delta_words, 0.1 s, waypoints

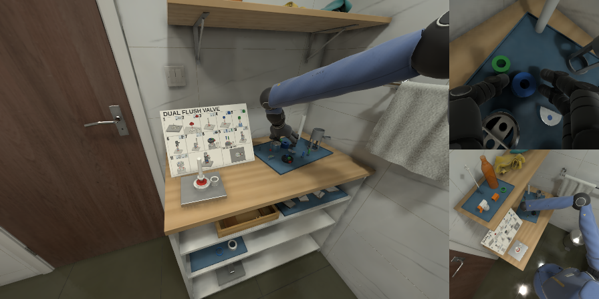R 357 420 787, 48 77 43, 80 -17 -58, 53, tips 0 -38 176, 15 37 178, -15 37 178. Base. Head 16 31. Camera 460, 0 51 86, 100 0 0

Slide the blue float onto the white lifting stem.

R down 1 ccw 1 close 2t500505500i500500500m500494500 B500500500
